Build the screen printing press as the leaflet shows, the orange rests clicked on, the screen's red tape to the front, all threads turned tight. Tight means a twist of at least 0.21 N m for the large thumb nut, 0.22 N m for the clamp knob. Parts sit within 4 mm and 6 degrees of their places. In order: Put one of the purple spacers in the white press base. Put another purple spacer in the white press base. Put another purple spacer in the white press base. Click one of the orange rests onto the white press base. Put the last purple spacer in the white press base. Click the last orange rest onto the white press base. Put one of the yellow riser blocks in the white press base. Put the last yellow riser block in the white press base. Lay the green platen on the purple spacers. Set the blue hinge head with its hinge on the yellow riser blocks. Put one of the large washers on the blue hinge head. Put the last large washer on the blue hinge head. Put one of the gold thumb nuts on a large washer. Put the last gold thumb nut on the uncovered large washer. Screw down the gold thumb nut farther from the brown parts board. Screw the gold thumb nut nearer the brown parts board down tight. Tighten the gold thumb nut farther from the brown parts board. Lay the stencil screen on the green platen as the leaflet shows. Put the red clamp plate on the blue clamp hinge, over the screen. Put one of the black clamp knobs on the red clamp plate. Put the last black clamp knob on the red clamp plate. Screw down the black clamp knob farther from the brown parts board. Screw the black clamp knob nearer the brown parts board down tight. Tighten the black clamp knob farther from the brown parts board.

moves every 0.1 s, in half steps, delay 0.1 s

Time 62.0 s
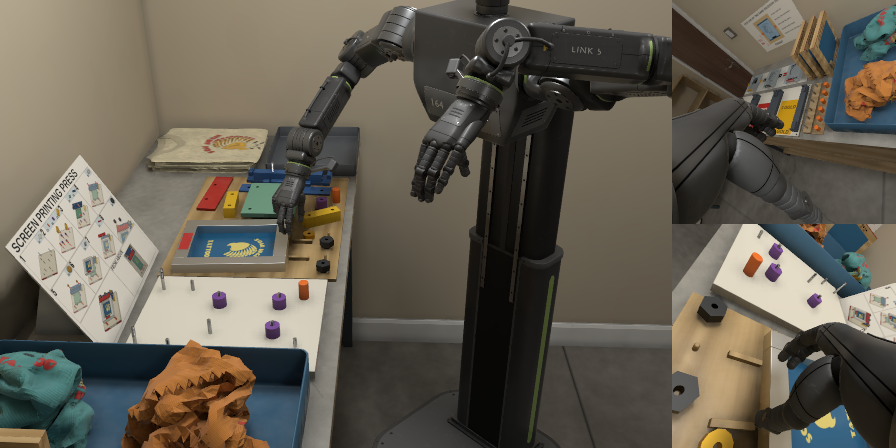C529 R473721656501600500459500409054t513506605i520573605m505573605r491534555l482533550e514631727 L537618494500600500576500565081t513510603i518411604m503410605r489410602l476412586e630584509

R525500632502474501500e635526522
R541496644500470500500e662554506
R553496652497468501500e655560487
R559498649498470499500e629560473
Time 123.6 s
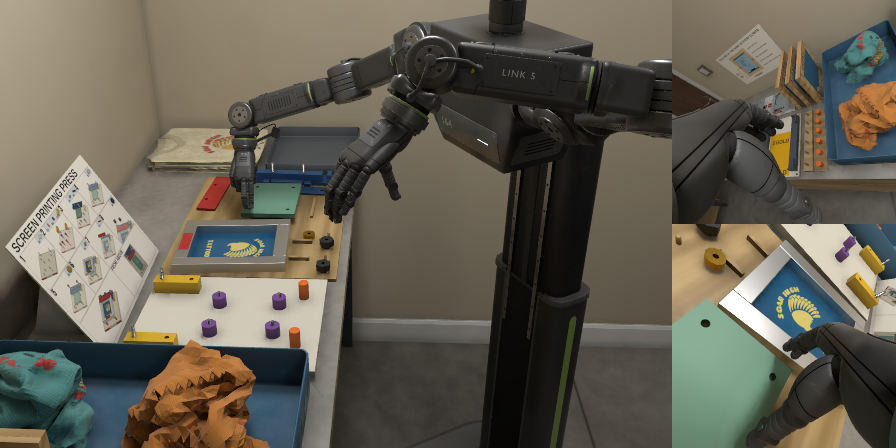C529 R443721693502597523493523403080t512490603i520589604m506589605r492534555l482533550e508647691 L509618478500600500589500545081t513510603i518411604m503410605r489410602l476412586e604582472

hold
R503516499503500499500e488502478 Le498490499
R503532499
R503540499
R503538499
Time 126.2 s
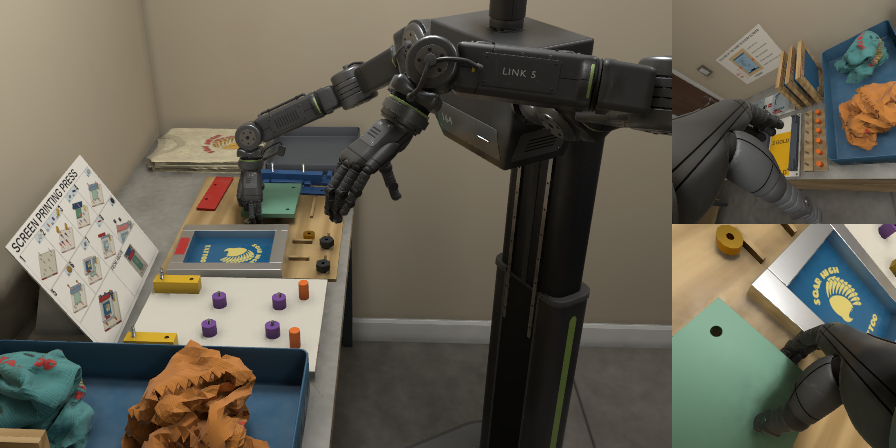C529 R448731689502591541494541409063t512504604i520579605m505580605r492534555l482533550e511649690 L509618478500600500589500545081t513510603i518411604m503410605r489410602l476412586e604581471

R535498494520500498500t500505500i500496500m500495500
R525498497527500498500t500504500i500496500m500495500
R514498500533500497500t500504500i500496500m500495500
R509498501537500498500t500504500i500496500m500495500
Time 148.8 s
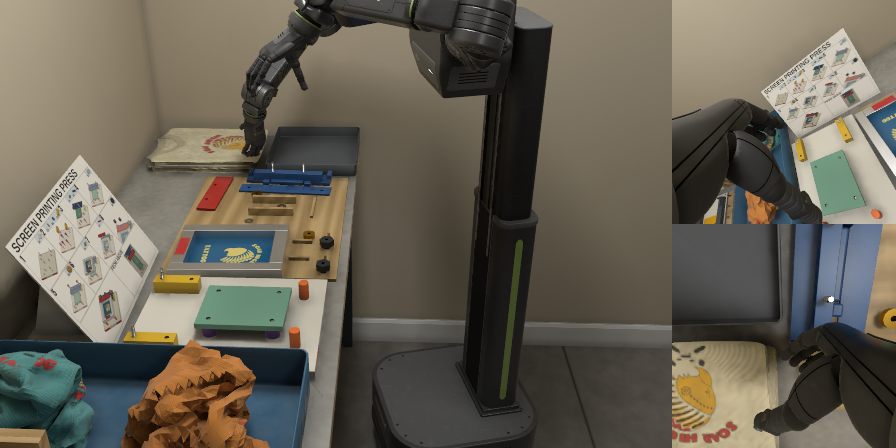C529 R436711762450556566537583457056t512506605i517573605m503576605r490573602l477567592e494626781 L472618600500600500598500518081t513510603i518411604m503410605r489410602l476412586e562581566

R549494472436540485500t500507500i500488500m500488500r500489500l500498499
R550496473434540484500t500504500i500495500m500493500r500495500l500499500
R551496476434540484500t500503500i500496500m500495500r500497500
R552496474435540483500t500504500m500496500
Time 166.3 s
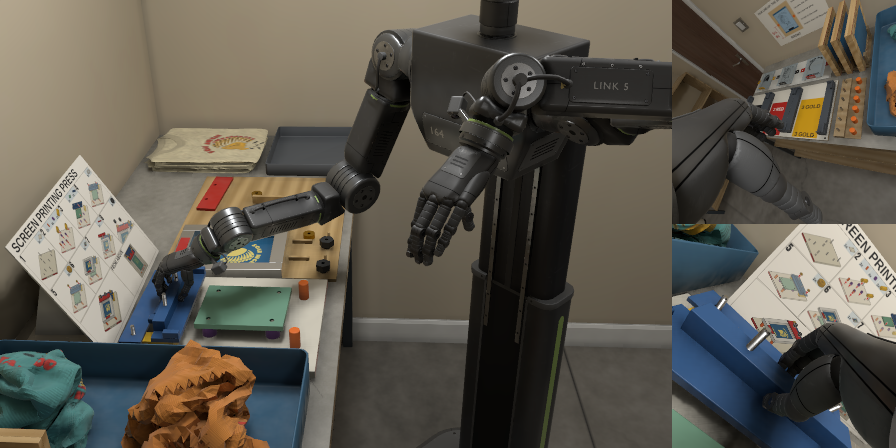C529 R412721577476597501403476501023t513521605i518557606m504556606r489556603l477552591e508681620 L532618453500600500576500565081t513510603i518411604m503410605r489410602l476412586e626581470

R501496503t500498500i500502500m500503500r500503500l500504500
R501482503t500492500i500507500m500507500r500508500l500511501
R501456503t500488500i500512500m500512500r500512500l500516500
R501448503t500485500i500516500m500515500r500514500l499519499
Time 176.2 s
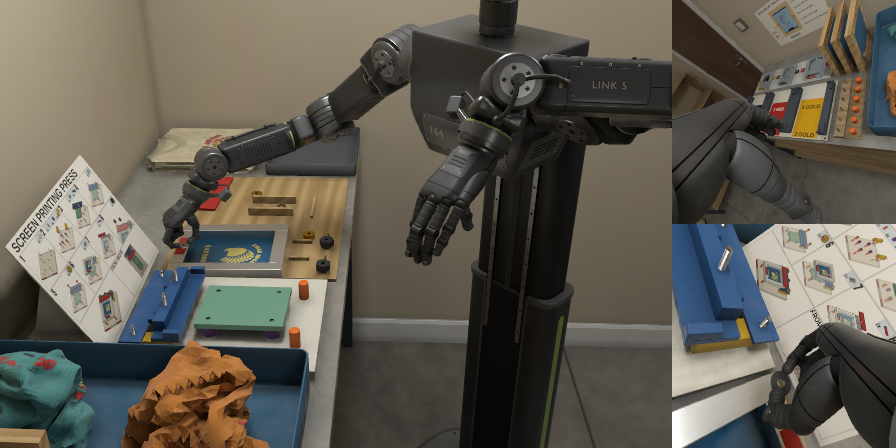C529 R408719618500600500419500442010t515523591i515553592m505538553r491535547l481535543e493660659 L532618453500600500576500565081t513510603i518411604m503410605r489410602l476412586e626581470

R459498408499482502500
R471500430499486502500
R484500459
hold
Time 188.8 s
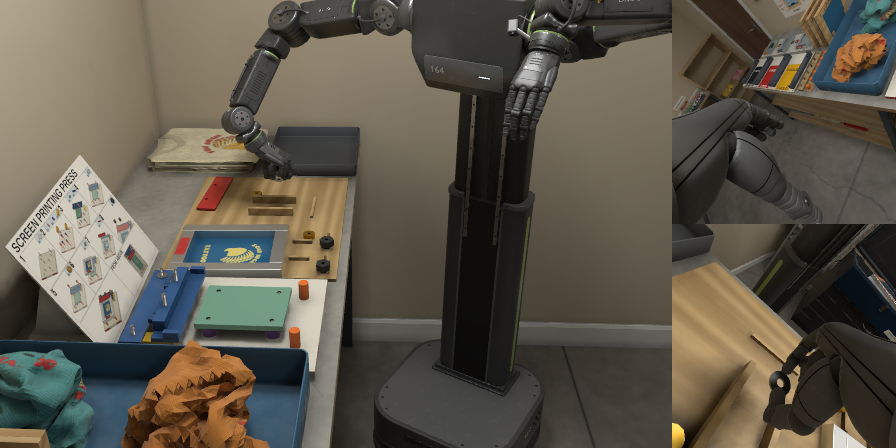C529 R461720708500600500600500493010t514523591i515553592m505538553r492534548l482534544e471625746 L577618548500600500556500583081t513510603i518411604m503410605r489410602l476412586e663581589

Rr499501499l500501499 B510508497
B516512496
B521516495
B526519493
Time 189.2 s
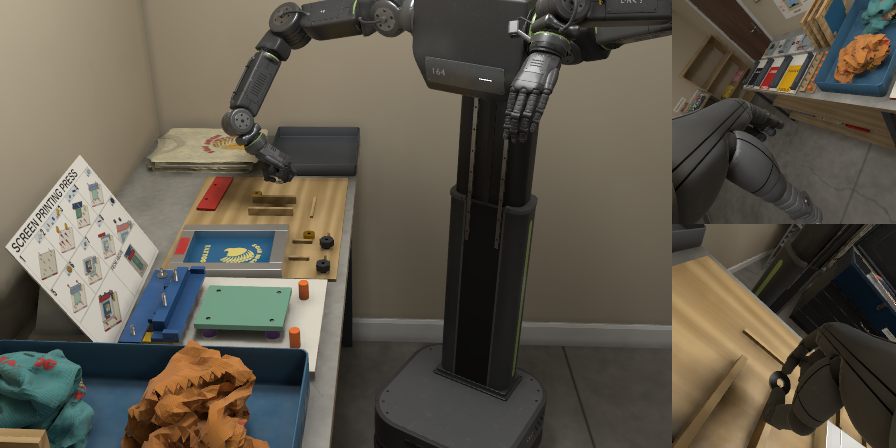C529 R461720703500600500600500492010t514523591i515553592m505538553r491535547l482535543e472625742 L576618543500600500557500582081t513510603i518411604m503410605r489410602l476412586e663581583

B530523492
R501500498 B535526491
B539529490
B543532488
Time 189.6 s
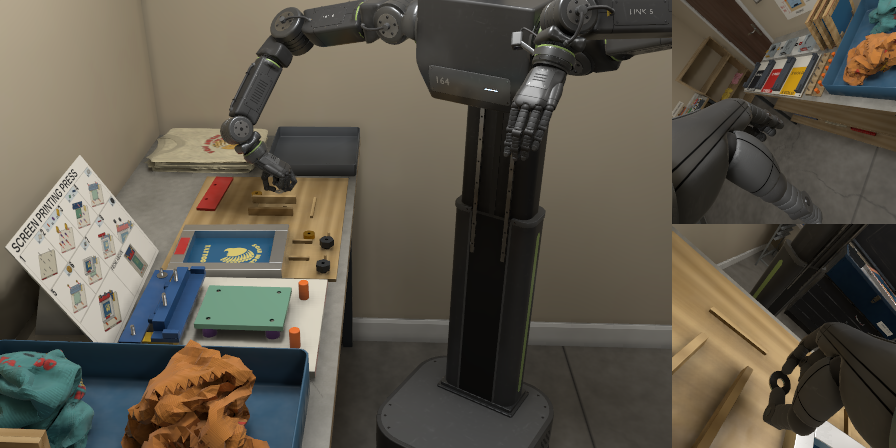C529 R462720688500600500599500490010t514523591i515553592m505538553r491535547l482535543e474625728 L573618525500600500559500581081t513510603i518411604m503410605r489410602l476412586e661581565

B547535488
B550537487
B552539486
B554540486
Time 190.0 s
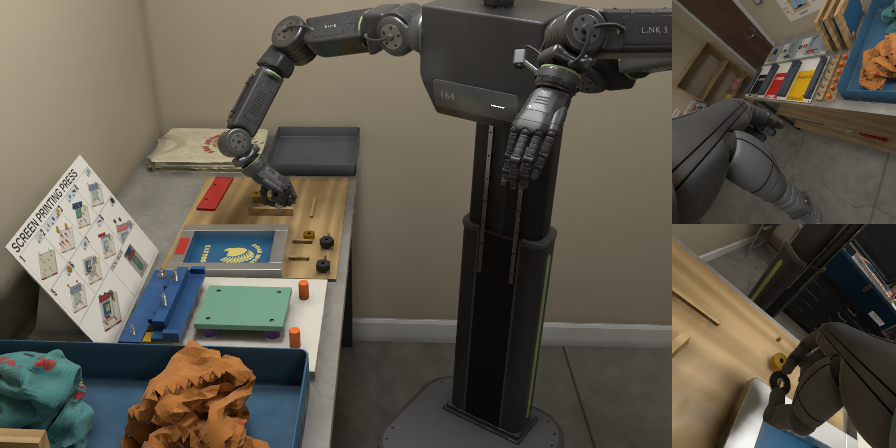C529 R463720667500600500599500486010t514523591i515553592m505538553r491535547l482535543e476625707 L568618499500600500562500578081t513510603i518411604m503410605r489410602l476412586e657581537

B555541486
B557542485
B558543485
B558543485
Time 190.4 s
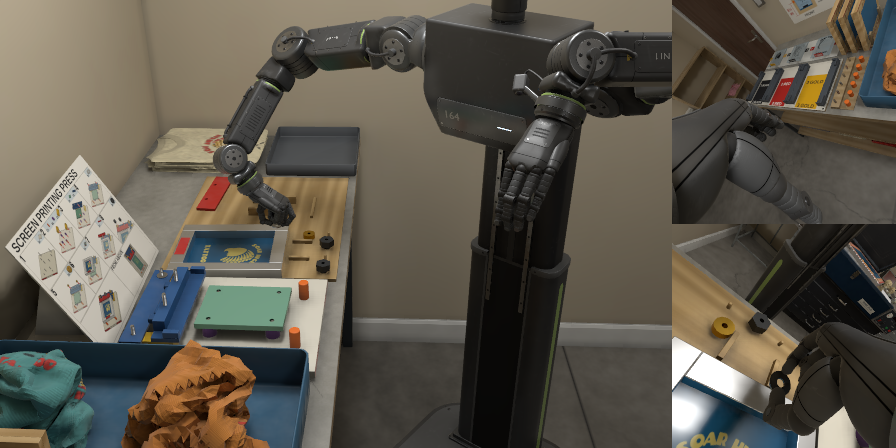C529 R463720638500600500598500481010t514523591i515553592m505538553r491535547l482535543e478625675 L559618466500600500566500575081t513510603i518411604m503410605r489410602l476412586e649581495

B557542485
B556542485
B554541486
B553539487
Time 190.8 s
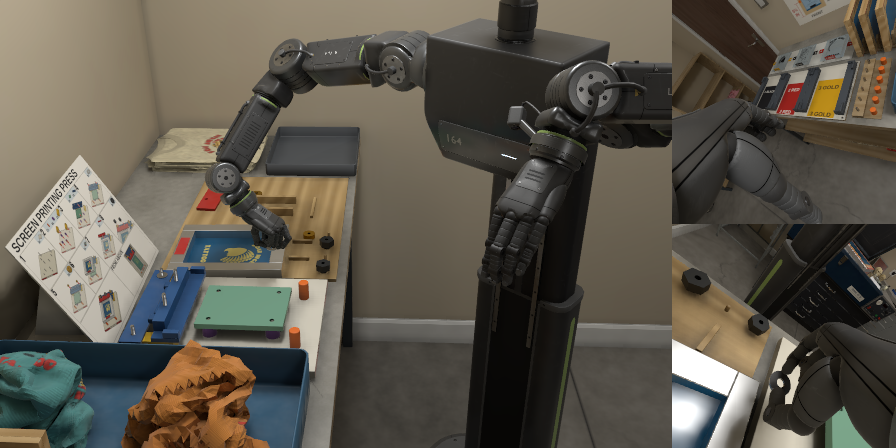C529 R462720612500600501597500476010t514523591i515553592m505538553r491535547l482535543e479625649 L550619436500600500569500572081t513510603i518411604m503410605r489410602l476412586e641581461

B550537487
B547536487
B544533488
B541530490
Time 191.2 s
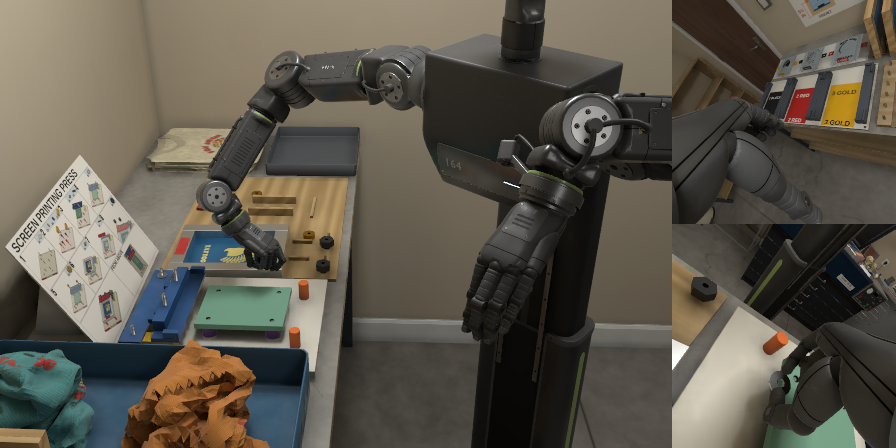C529 R460720591500600501596500473010t514523591i515553592m505538553r491535547l482535543e478625627 L541619411500600500572500569081t513510603i518411604m503410605r489410602l476412586e633581433

B537527491
B532525492
B527521493
B523517494
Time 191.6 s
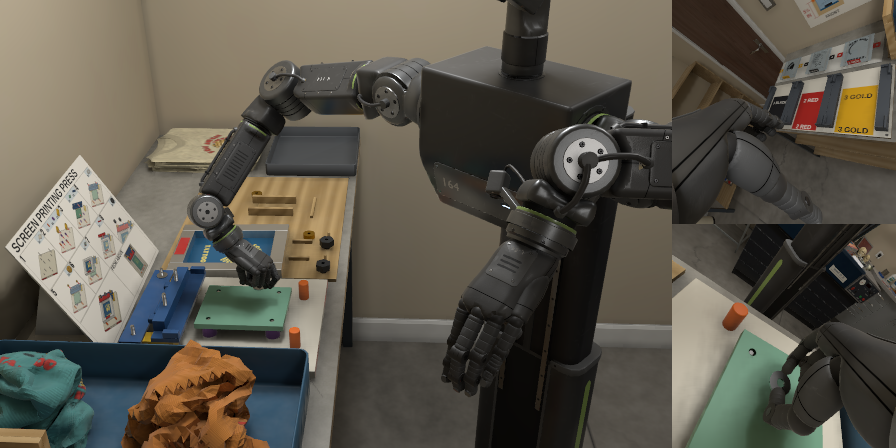C529 R458720576500600501595500470010t514523591i515553592m505538553r491535547l482535543e477625611 L534619394500600500574500567081t513510603i518411604m503410605r489410602l476412586e628581414

B518513495
B512509496
B506505498
hold
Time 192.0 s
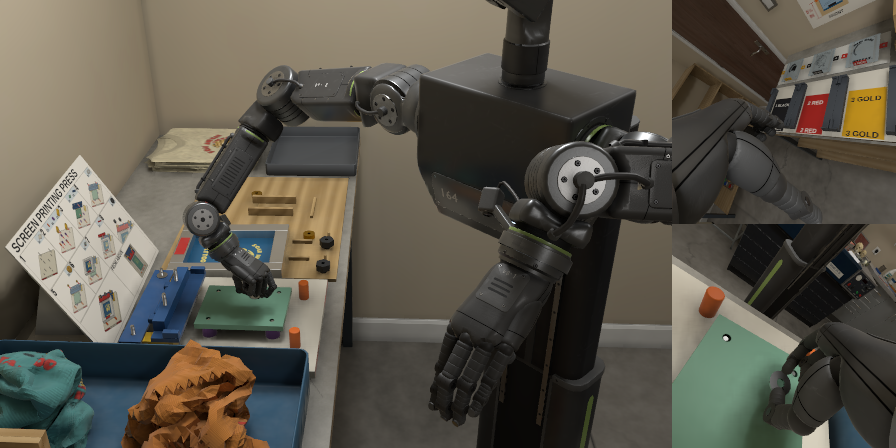C529 R457720570500600501595500469010t514523591i515553592m505538553r491535547l482535543e477625606 L531619387500600500575500567081t513510603i518411604m503410605r489410602l476412586e625581406

hold
hold
hold
hold
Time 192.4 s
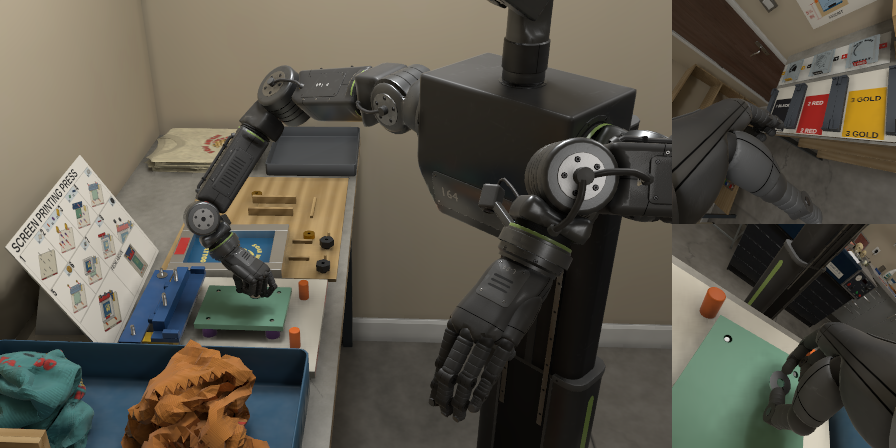C529 R457720571500600500595500469010t514523591i515553592m505538553r491535547l482535543e477625606 L531618389500600500575500567081t513510603i518411604m503410605r489410602l476412586e625581406

hold
hold
hold
hold
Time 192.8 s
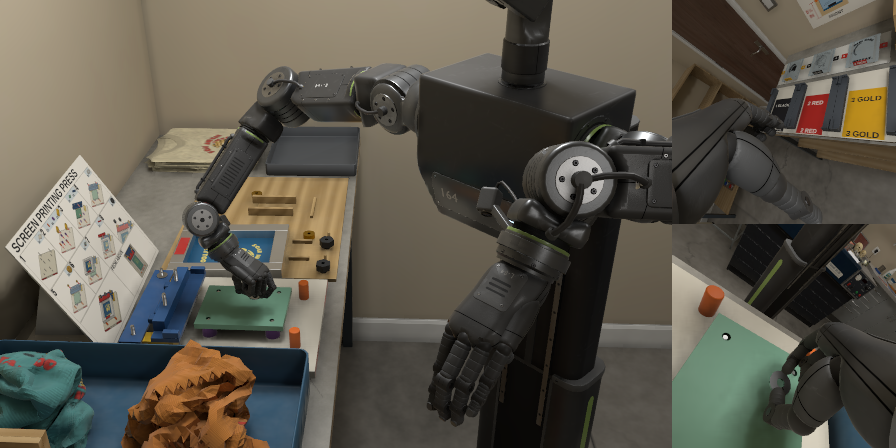C529 R457720571500600500595500469010t514523591i515553592m505538553r491535547l482535543e477625606 L531618388500600500575500567081t513510603i518411604m503410605r489410602l476412586e625581406

hold
hold
hold
R495476490500510500500
R483456478500522500500
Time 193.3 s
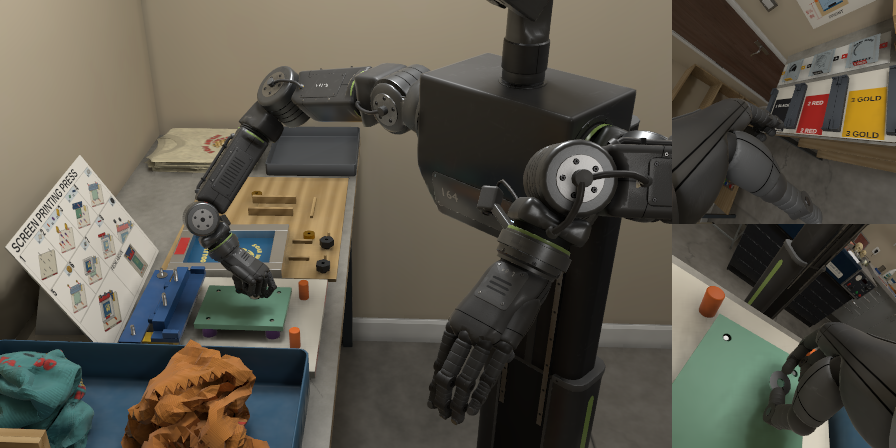C529 R457720571500600500595500469010t514523591i515553592m505538553r491535547l482535543e477625606 L531618388500600500575500567081t513510603i518411604m503410605r489410602l476412586e625581406

R462456455500544500500
R445474434500564500500
R430490424500578500500
R422498429500584500500
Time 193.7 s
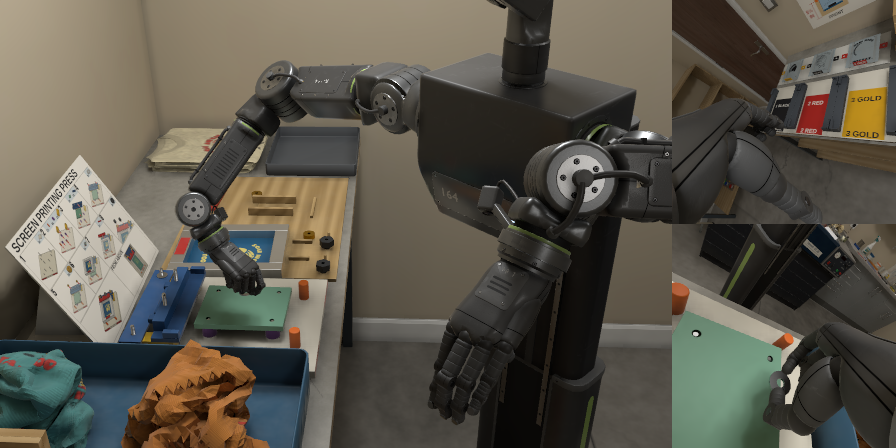C529 R451714564500600501586500449010t514523591i515553592m505538553r491535547l482535543e476623605 L531618388500600500575500567081t513510603i518411604m503410605r489410602l476412586e625581406

R417500437499586502500
R413500447499586502500
R410498459499586502500
R406498469499586502500
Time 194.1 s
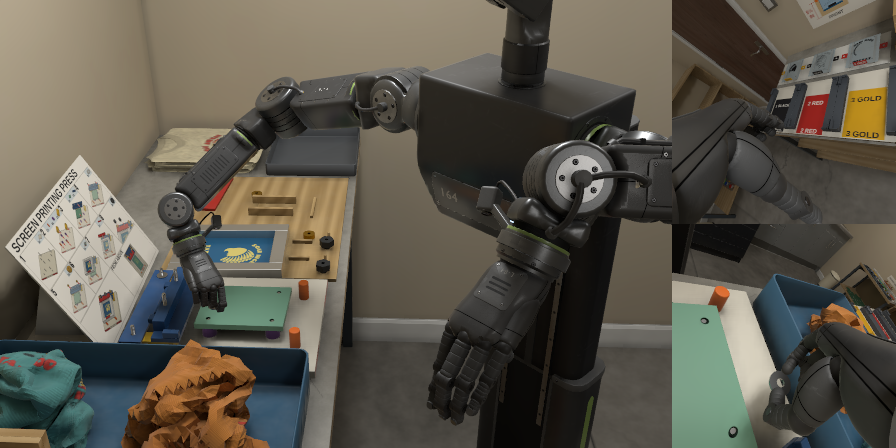C529 R435713552501600501545500411010t514523591i515553592m505538553r491535547l482535543e476632602 L531618388500600500575500567081t513510603i518411604m503410605r489410602l476412586e625581406

R402500478499586502500
R400500489501586503500
R395500502501586503500
R394500511501586503500
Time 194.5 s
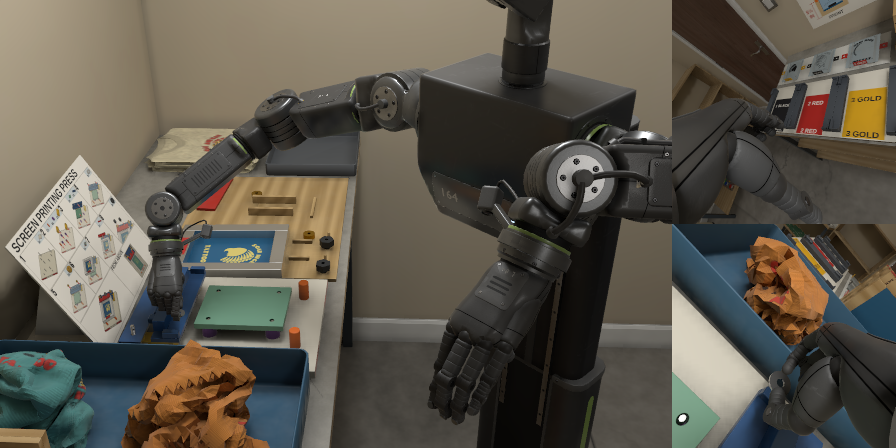C529 R417713548501600501495501400010t514523591i515553592m505538553r491535547l482535543e474636598 L531618388500600500575500567081t513510603i518411604m503410605r489410602l476412586e625581406

R401502518500580504500e484512473
R413510521500572504500e483512470
R436526519501550503500
R464540512501528503500
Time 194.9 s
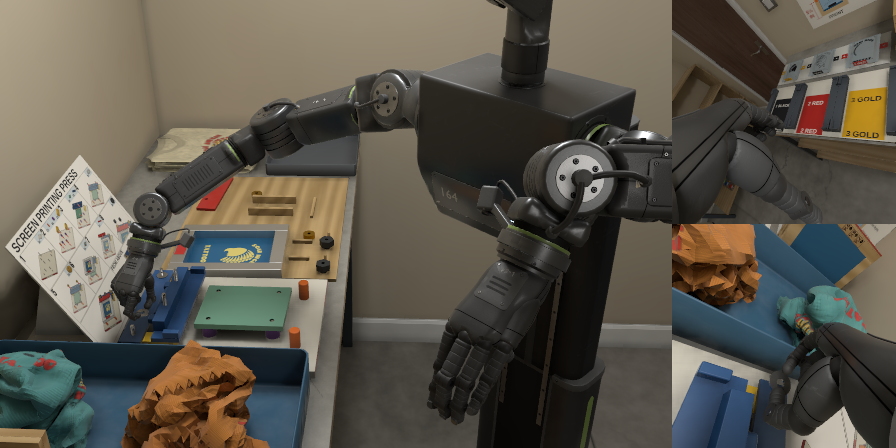C529 R402714550501600500455500411010t514523591i515553592m505538553r491535547l482535543e473638595 L531618388500600500575500567081t513510603i518411604m503410605r489410602l476412586e625581406

R484536506
hold
hold
hold
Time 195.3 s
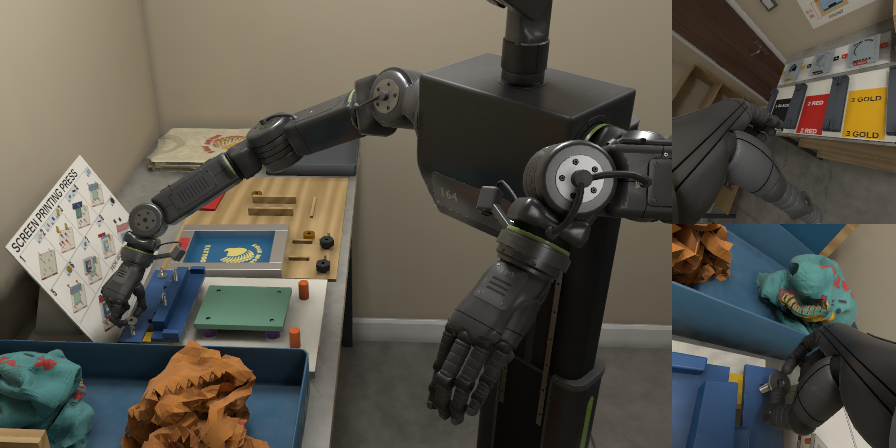C529 R397720552500600500444500417010t514523591i515553592m505538553r491535547l482535543e472642589 L531618388500600500575500567081t513510603i518411604m503410605r489410602l476412586e625581406

hold
hold
hold
R504498500
hold
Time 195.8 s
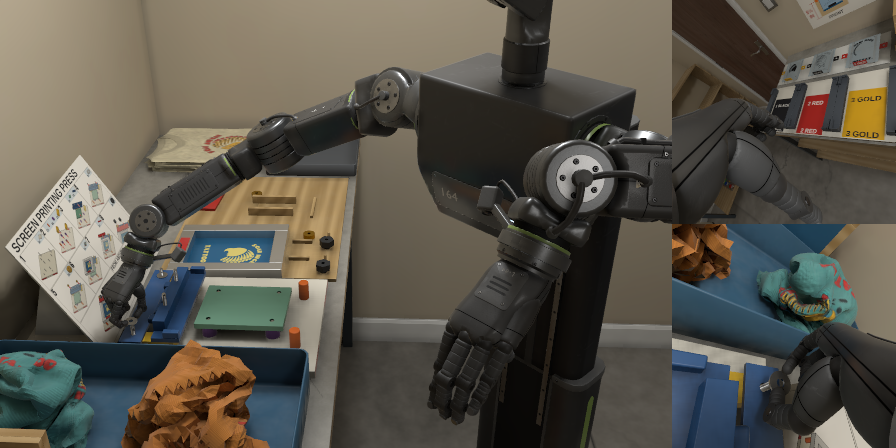C529 R397720552500600500444500417010t514523591i515553592m505538553r491535547l482535543e472643589 L531618388500600500575500567081t513510603i518411604m503410605r489410602l476412586e625581406

hold
hold
R503504499
R504510498500502500500
R504516498
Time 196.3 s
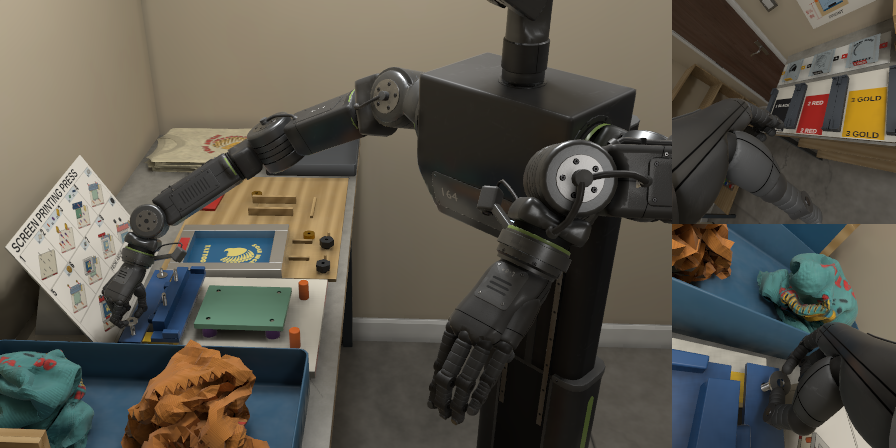C529 R397721552500600500444500417010t514523591i515553592m505538553r491535547l482535543e472643589 L531618388500600500575500567081t513510603i518411604m503410605r489410602l476412586e625581406

R503520499
R502520501
R503518499
R503516499
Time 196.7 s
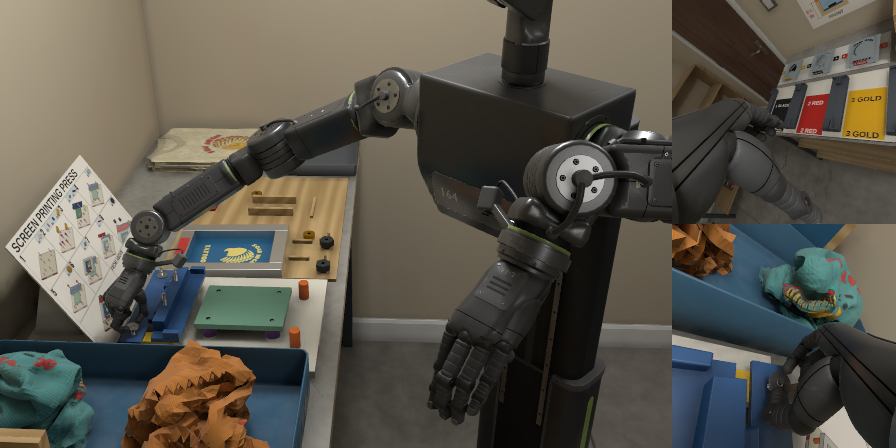C529 R397724551500600500444500417010t514523591i515553592m505538553r491535547l482535543e472645587 L531618388500600500575500567081t513510603i518411604m503410605r489410602l476412586e625581406

R502514501500500500500
R502510501
hold
hold
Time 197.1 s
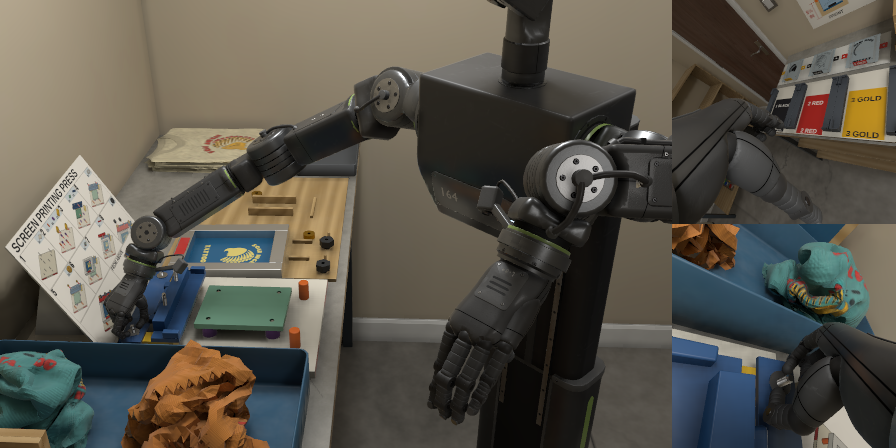C529 R397726551500600500444500417010t514523591i515553592m505538553r491535547l482535543e472647585 L531618388500600500575500567081t513510603i518411604m503410605r489410602l476412586e625581406

hold
R503500502
hold
Rt500503499i501497499
R502498501t500499500i500499500
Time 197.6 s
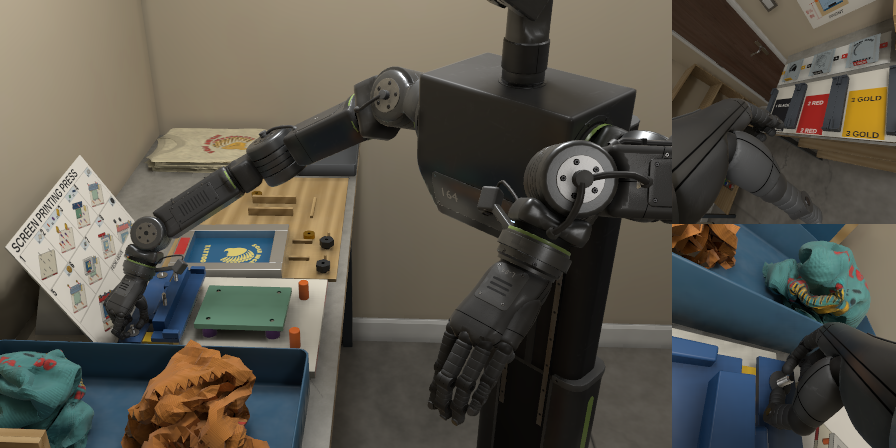C529 R397727551500600500444500417010t514523591i515553592m505538553r491535547l482535543e472647585 L531618388500600500575500567081t513510603i518411604m503410605r489410602l476412586e625581406

R502496501i500501500
Rt500498500i500502500
R502494501t500497500i500503500
Rt499496500i499503500
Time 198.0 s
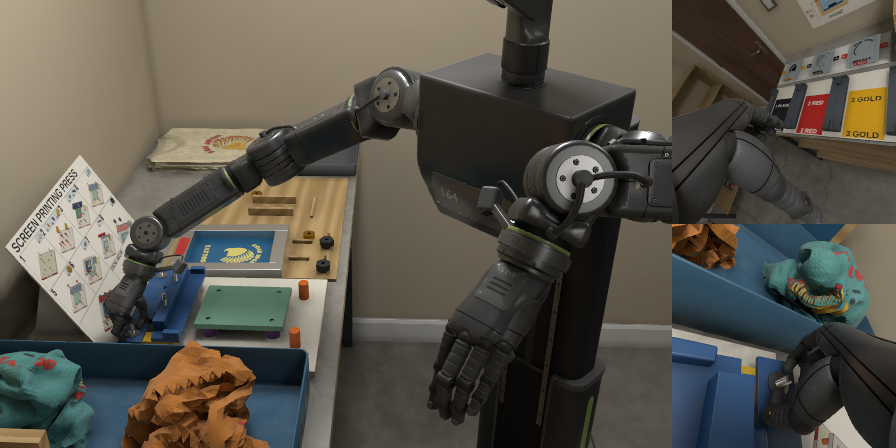C529 R397726551500600500444500417011t514523591i515555592m505538553r491535547l482535543e472647585 L531618388500600500575500567081t513510603i518411604m503410605r489410602l476412586e625581406

R503484502t499489501i499509499m500499503r500499503l500499503
R503466502t498486501i499510499m500500505
R504452500t499490499m500500505r500499506l501499505
R503444499t500499499m500500505
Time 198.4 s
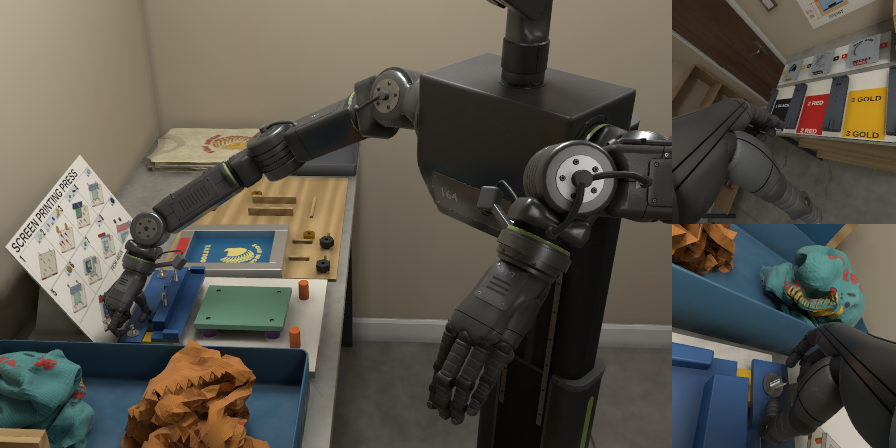C529 R397722552500600500444500417029t513510591i514565592m505537557r491534551l482534546e472644589 L531618388500600500575500567081t513510603i518411604m503410605r489410602l476412586e625581406

R503452499t500503499m500499504l500500502
R503470499m500499503r500500502l500500501
Rm500500502l500500501
Rr500500502
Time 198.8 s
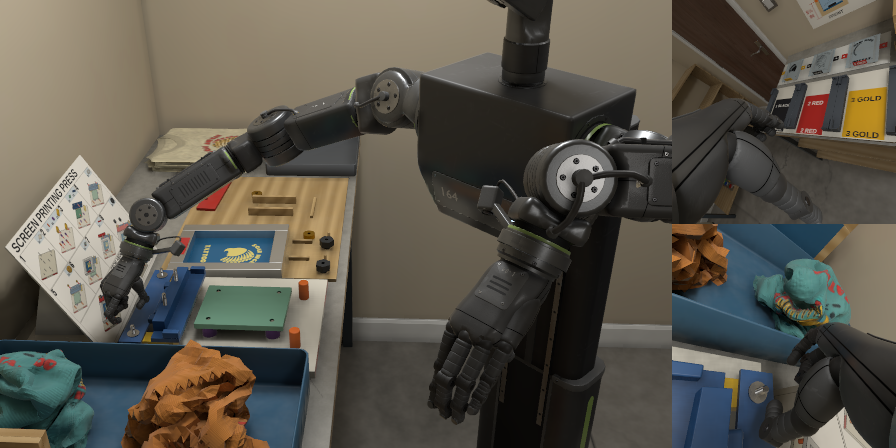C529 R397716551500600500444500417026t513513590i514566591m505536562r491534554l482534549e472640592 L531618388500600500575500567081t513510603i518411604m503410605r489410602l476412586e625581406

hold
hold
B499498497
Rl500499501 B496491487
B492482473
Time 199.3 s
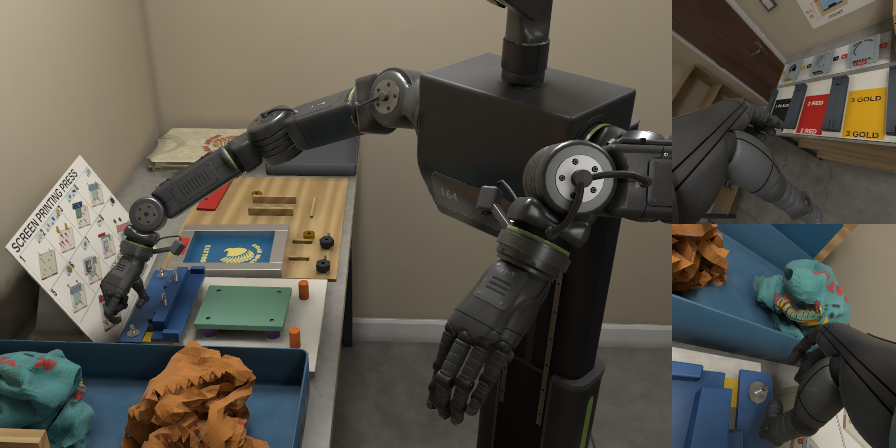C529 R397716553500600500443500418026t513513590i514566591m505537562r491534556l482534549e472640595 L530619388500600500575500566081t513510603i518411604m503410605r489410602l476412586e622581407

B488474459
Rl501500500 B484466447
B480460438
B478456432
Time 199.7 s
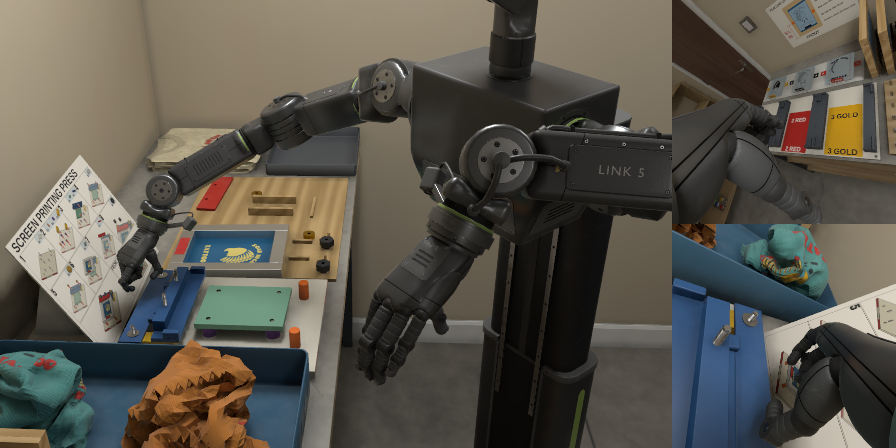C529 R399716591500600500432500426026t513513590i514566591m505537562r491534556l482533550e481640626 L508619410500600500583500555081t513510603i518411604m503410605r489410602l476412586e600580417

B476455429
B476454428
B477456430
B480459436
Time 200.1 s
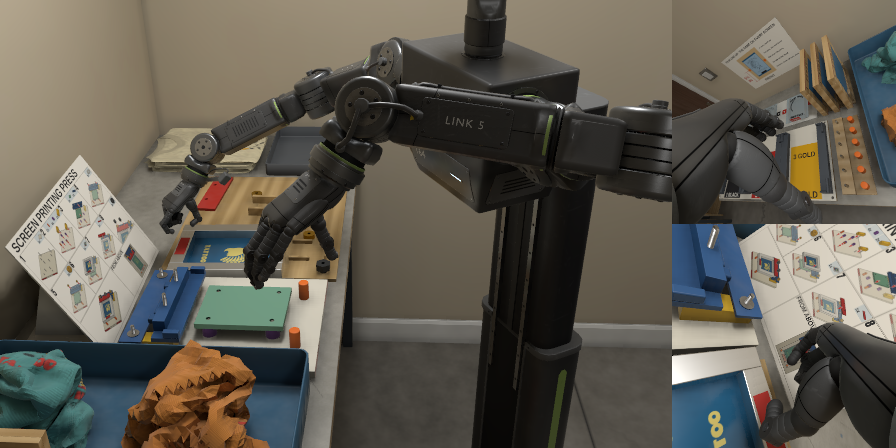C529 R413716651500600500418500443026t513513590i514566591m505537562r491534556l482533550e501640667 L481618451500600500593500536081t513510603i518411604m503410605r489410602l476412586e572581437

B482465444
B486471454
B490479467
B495488481
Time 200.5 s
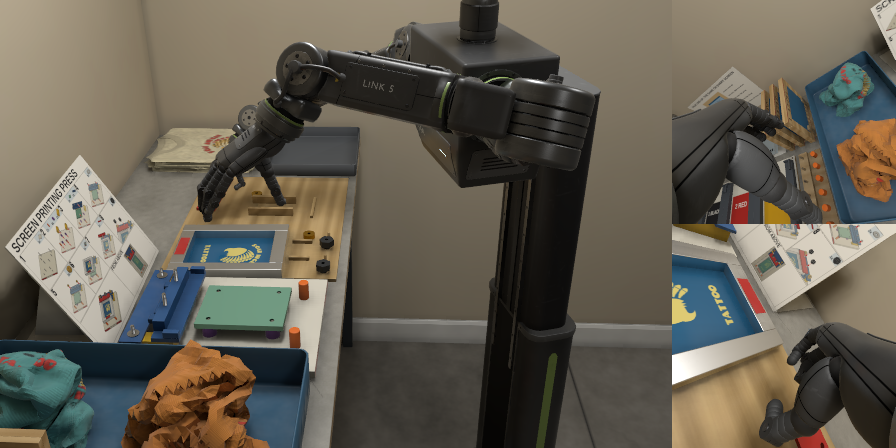C529 R432716692500600499410500457026t513513590i514566591m505537562r491534556l482533550e518640691 L466618484500600499598500520081t513510603i518411604m503410605r489410602l476412586e555581452

R503494492
hold
hold
hold
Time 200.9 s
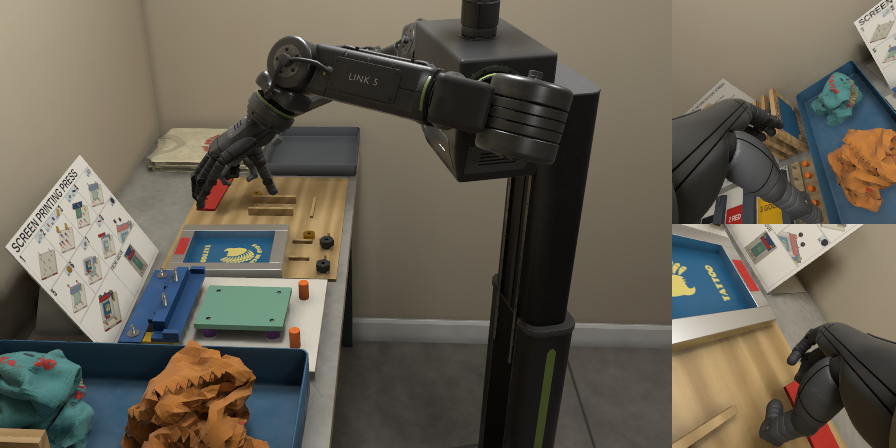C529 R435716695500600500409500458026t513513590i514566591m505537562r491534556l482533550e519640692 L464619486500600500598500518081t513510603i518411604m503410605r489410602l476412586e554581454

hold
hold
hold
hold
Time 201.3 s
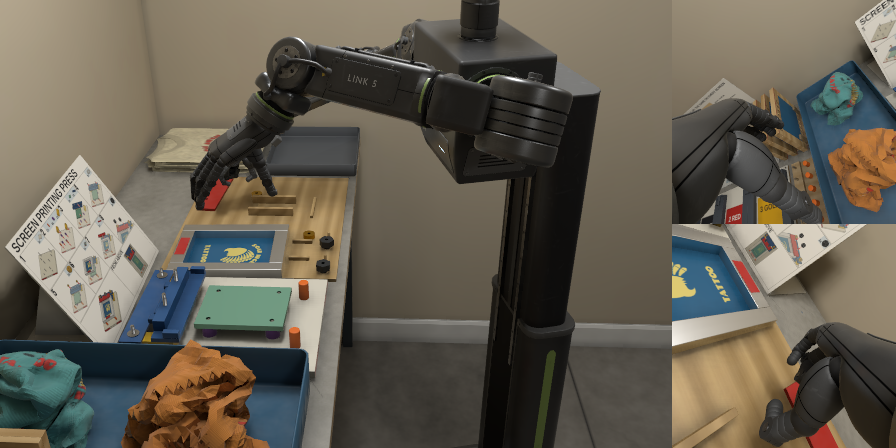C529 R435716696500600500409500458026t513513590i514566591m505537562r491534556l482533550e520640692 L465618487500600500598500518081t513510603i518411604m503410605r489410602l476412586e554581454

hold
hold
hold
hold
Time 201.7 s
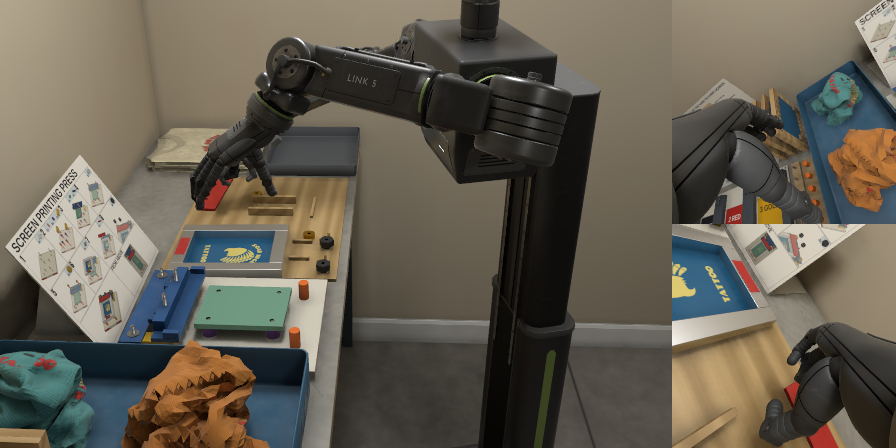C529 R435716696500600500409500458026t513513590i514566591m505537562r491534556l482533550e520640692 L464618486500600500598500518081t513510603i518411604m503410605r489410602l476412586e554581454

hold
Rt501500502i500501503m500500502
Rt502495509i500508510m499502515
Rt501487513i502517513m499514533
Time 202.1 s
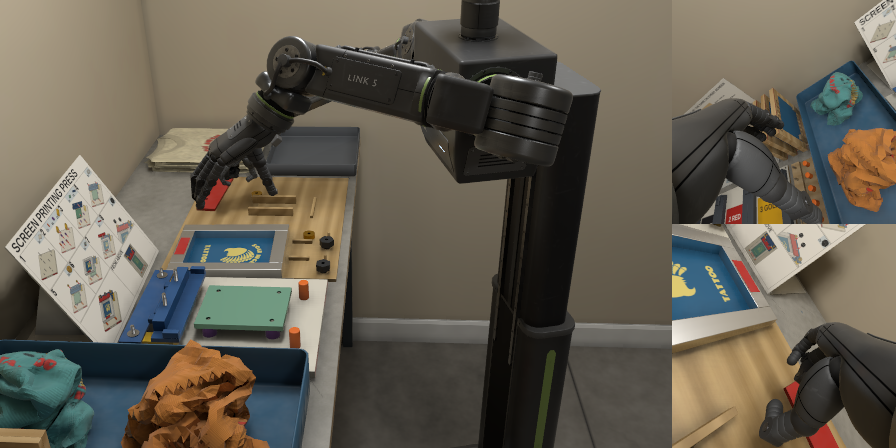C529 R435716696500600500409500458027t513512592i514567594m505537564r491534556l482533550e520640692 L465618487500600500598500518081t513510603i518411604m503410605r489410602l476412586e554581454

Rt499480510i505517509m500540538
Rt501483504m501551525
Rt499491500i504505499m501535508
Rt499496499m501518500
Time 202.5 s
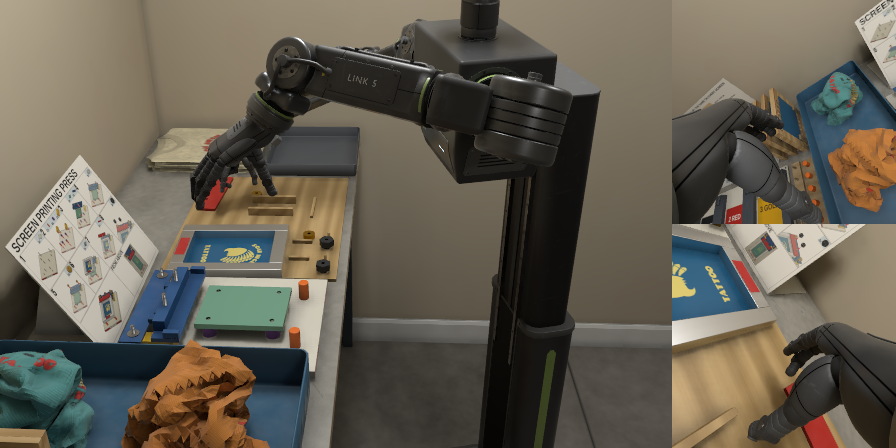C529 R435716696500600500409500458073t514493604i518586605m505572605r491534556l482533550e520640692 L465618487500600500598500518081t513510603i518411604m503410605r489410602l476412586e554581454

Rm500506500
Ri501503499
hold
hold
hold
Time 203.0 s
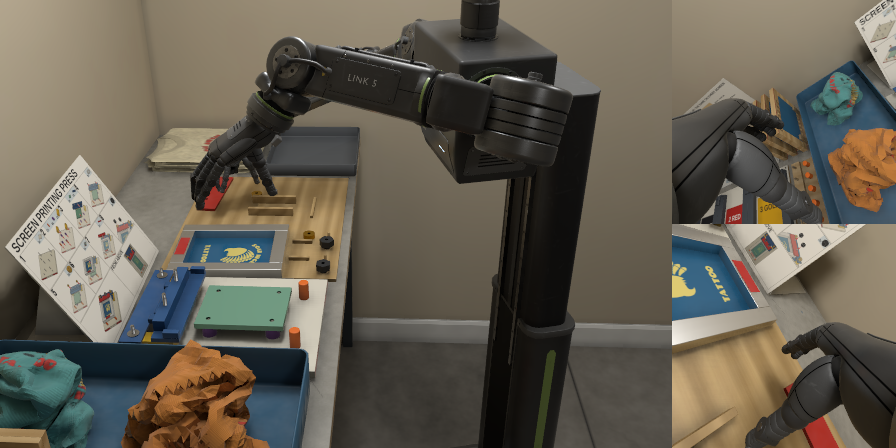C529 R435716696500600500409500458080t513490603i520587605m505590605r491534556l482533550e520640692 L465618487500600500598500518081t513510603i518411604m503410605r489410602l476412586e554581454

R525504483500512500500t500510501i500495500m500494500
R546510468500524500500t500516501i500489500m500488500
R563514457500532500500t500514501i500490500m500488500
R567514455500532500500t500505500i500494499m500489500
